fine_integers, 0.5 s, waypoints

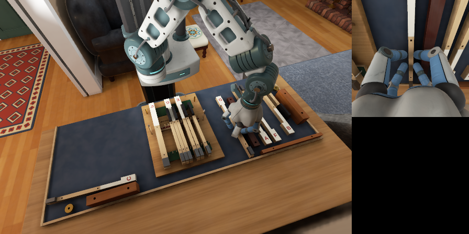R 494 218 37, 0 0 -100, 72 70 0, 29, tips 0 -24 157, 24 0 157, 0 24 157, -24 0 158. Base. Camera 751 -75 621, -55 11 -83, 29 96 -6
49418,21762,3673,12195,28943,-59,2891,0,-2405,15724,2395,0,15732,0,2386,15701,-2376,0,15761,0,0,0

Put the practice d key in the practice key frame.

49405,21652,3133,12193,28936,-43,2731,0,-2198,15722,2153,0,15731,0,2186,15704,-2136,0,15762,-1,0,0
